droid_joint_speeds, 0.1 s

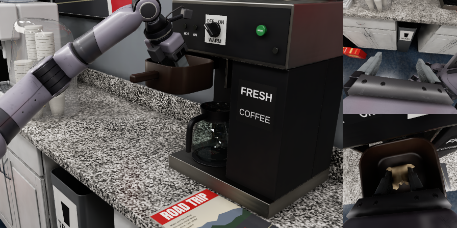R joints 108 12 55 68 104 100 -35, 423 -640 1252, 36 -37 -86, -71 -71 0, 43. L joints 88 102 -42 127 -52 77 -13, 311 314 1214, 54 -52 -67, -75 -66 -9, 94. Torso joints 384. Camera -523 -677 1471, 94 6 -33, 6 -100 1

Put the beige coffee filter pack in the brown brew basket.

[0.00, -0.01, -0.01, 0.03, 0.00, 0.01, -0.01, 0.18, 0.00, 0.02, -0.01, 0.00, 0.01, 0.00, -0.02, 0.00, 0.000]
